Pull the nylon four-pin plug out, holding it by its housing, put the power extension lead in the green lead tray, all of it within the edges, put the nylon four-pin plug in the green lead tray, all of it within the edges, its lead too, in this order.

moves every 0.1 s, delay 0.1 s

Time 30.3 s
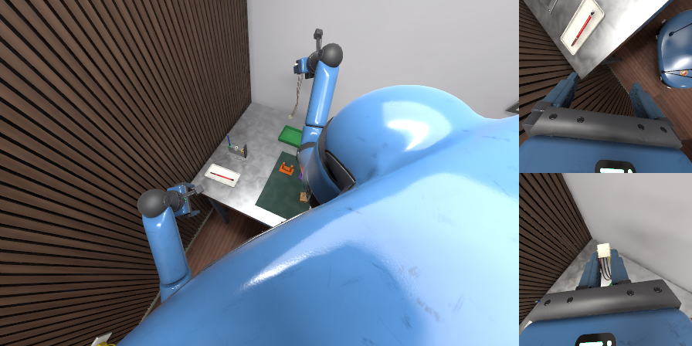C559 R542606447477558578596500529021e544625342 L433662317507591541523538411094e445650226

hold
hold
hold
hold
hold
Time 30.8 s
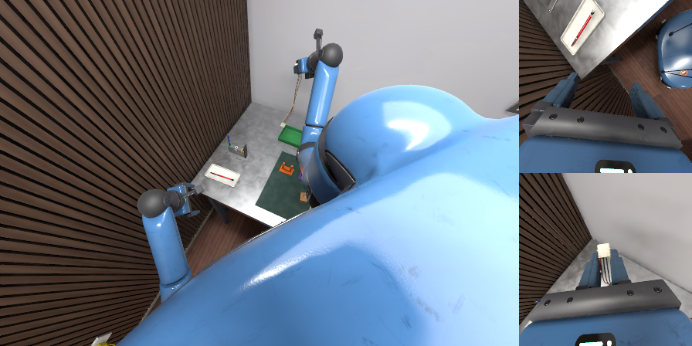C559 R542606447477558578596500529021e544625342 L433662316507591541523538411094e445650226

hold
hold
hold
hold
hold
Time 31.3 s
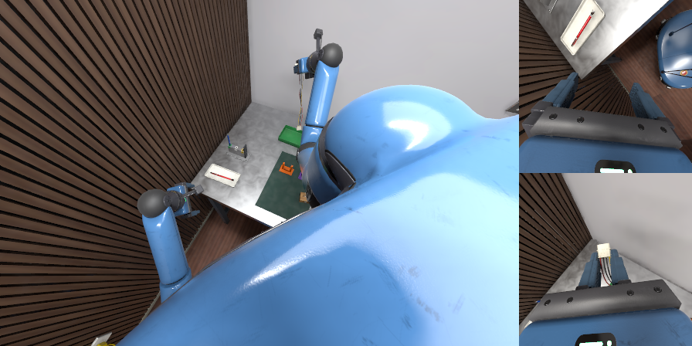C559 R542606447477558578596500529021e544625342 L433662316507591541523538411094e445650226

hold
hold
hold
hold
hold
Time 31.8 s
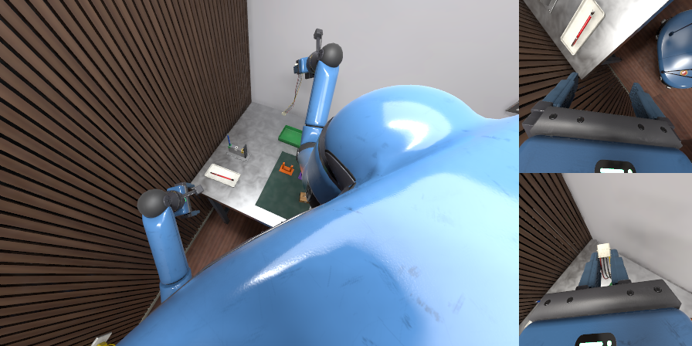C559 R542606447477558578596500529021e544625342 L433662316507591541523538411094e445650226

hold
hold
hold
hold
hold
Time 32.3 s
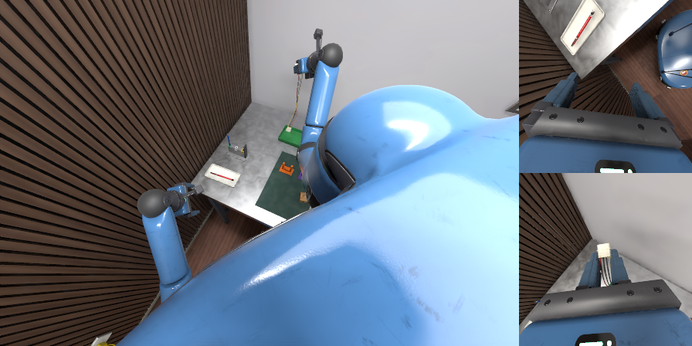C559 R542606447477558578596500529021e544625342 L433662316507591541523538411094e445650226

hold
hold
hold
hold
hold
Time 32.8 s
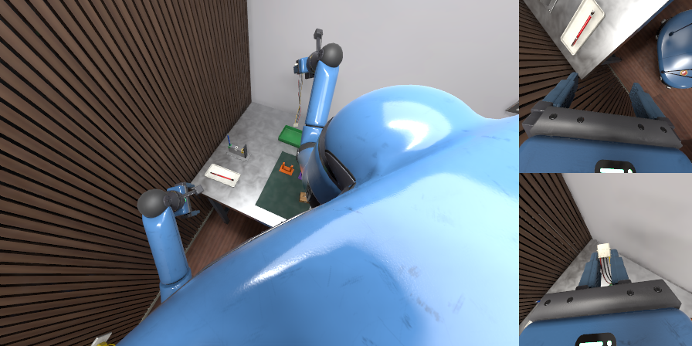C559 R542606447477558578596500529021e544625342 L433662316507591541523538411094e445650226

hold
hold
hold
hold
hold
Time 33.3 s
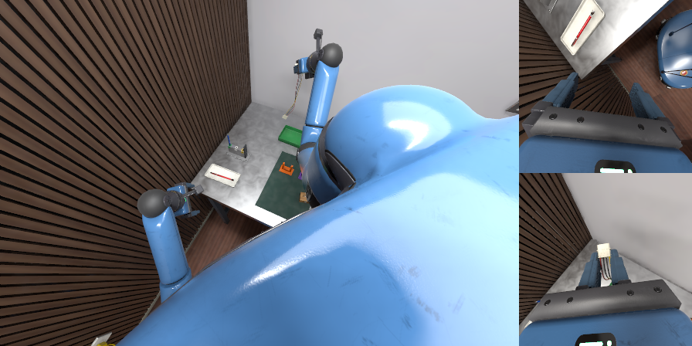C559 R542606447477558578596500529021e544625342 L433662316507591541523538411094e445650226

hold
hold
hold
hold
hold
